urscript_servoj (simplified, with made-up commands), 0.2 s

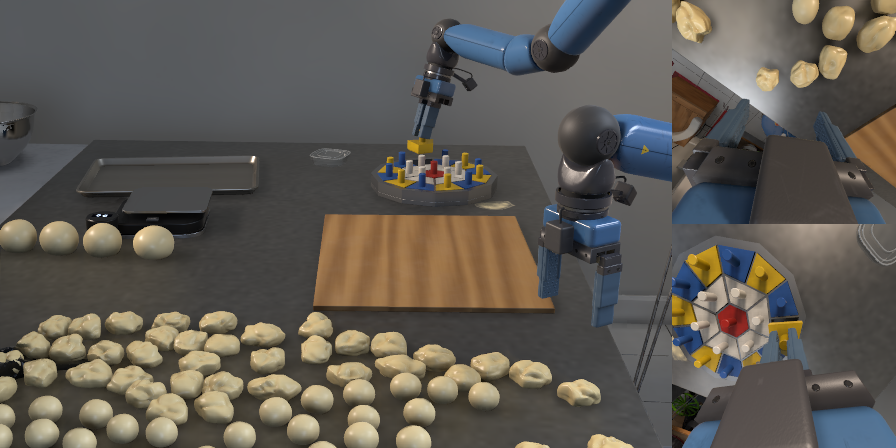R joints 83 35 59 17 -93 -84, 216 -763 100, 30 2 -96, 5 -100 -1, 14. L joints -4 27 79 0 -105 4, 591 178 122, 0 0 -100, 0 -100 0, 94. Torso joints 721. Base. Camera 1429 1078 644, -45 -83 -33, -88 47 0
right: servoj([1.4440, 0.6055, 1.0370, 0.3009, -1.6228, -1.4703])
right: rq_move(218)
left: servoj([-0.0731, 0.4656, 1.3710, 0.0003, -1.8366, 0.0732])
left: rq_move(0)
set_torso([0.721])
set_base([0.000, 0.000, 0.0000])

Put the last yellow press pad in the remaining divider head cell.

right: servoj([1.4425, 0.6070, 0.9761, 0.2989, -1.5640, -1.4861])
right: rq_move(237)
set_base([0.000, 0.000, 0.0002])
